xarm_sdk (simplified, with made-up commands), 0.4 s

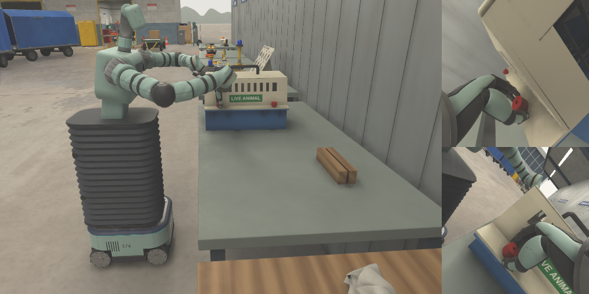R 526 -169 145, -1 24 -97, -9 97 24, 32, tips 13 17 104, 18 61 105, 3 61 105. L 538 168 146, 24 -3 -97, -96 12 -24, 31, tips 13 -17 104, 18 -61 105, 3 -61 105. Base. Camera 460 -1630 507, 4 93 -37, 100 -5 -2
right.set_servo_cartesian([526.3, -168.5, 145.4, 166.3, 0.3, -175.0])
right.set_gripper_position(335)
right.move_thumb(12.6, 17.0, 104.3)
right.move_index(18.1, 61.4, 105.4)
right.move_middle(3.4, 61.2, 105.4)
left.set_servo_cartesian([538.0, 168.4, 146.4, -165.9, -0.1, -97.4])
left.set_gripper_position(330)
left.move_thumb(12.9, -17.2, 104.4)
left.move_index(17.8, -61.1, 105.2)
left.move_middle(3.2, -61.1, 105.0)
base.move(0.0, 0.0, 0.0)

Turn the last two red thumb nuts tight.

right.set_servo_cartesian([525.4, -168.6, 145.8, 166.3, 0.3, -175.1])
right.set_gripper_position(258)
right.move_thumb(12.6, 21.0, 104.3)
right.move_index(18.1, 56.9, 105.4)
right.move_middle(3.4, 56.7, 105.4)
left.set_servo_cartesian([538.3, 167.5, 146.5, -165.9, -0.1, -97.4])
left.set_gripper_position(260)
left.move_thumb(12.9, -21.2, 104.4)
left.move_index(17.8, -57.1, 105.2)
left.move_middle(3.2, -57.1, 105.0)
base.move(0.1, 0.1, 0.0)
